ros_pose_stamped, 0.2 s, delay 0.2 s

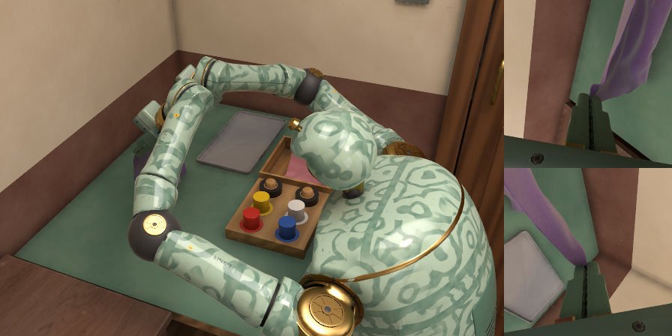R 703 -212 253, 65 -41 -64, 72 6 69, 2. L 677 21 250, 68 6 -73, -73 -7 -68, 2. Base. Camera -38 807 955, 39 -70 -59, -88 -47 -3
right_pose: {position: {x: 0.7030, y: -0.2122, z: 0.2528}, orientation: {x: 0.675, y: 0.603, z: 0.115, w: 0.410}}
right_gripper: {position: 0.0018}
left_pose: {position: {x: 0.6775, y: 0.0205, z: 0.2499}, orientation: {x: -0.686, y: 0.628, z: -0.250, w: 0.269}}
left_gripper: {position: 0.0015}
base: {forward: 0.0000, left: 0.0000, turn_left: 0.000}

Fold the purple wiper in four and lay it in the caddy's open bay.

right_pose: {position: {x: 0.6515, y: -0.2189, z: 0.2339}, orientation: {x: 0.675, y: 0.662, z: 0.098, w: 0.310}}
right_gripper: {position: 0.0000}
left_pose: {position: {x: 0.6286, y: 0.0169, z: 0.2309}, orientation: {x: -0.708, y: 0.649, z: -0.190, w: 0.204}}
left_gripper: {position: 0.0004}
base: {forward: 0.0000, left: 0.0001, turn_left: 0.000}
